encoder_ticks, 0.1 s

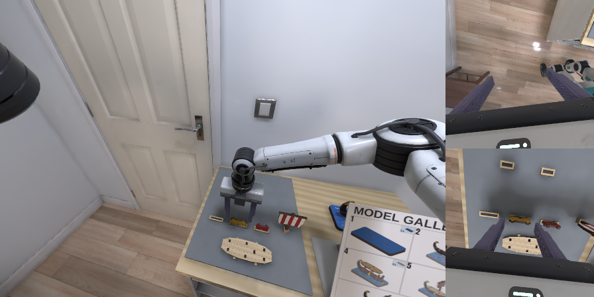R joints 95 25 -114 94 -87 68 -92, 463 -104 76, 0 0 -100, -35 -94 0, 72. L joints 119 -10 83 98 60 97 89, 329 501 369, 0 0 -100, 0 -100 0, 128. Torso joints 385. Base. Camera 158 -10 592, 82 -9 -57, -11 -99 0
3129,2328,752,3118,1059,2822,1002,72,3402,1929,2995,3166,2728,3150,3057,128,385,0,0,2048

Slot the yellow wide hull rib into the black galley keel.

3116,2327,747,3112,1049,2813,1002,72,3402,1929,2995,3165,2728,3150,3057,128,385,0,0,2048
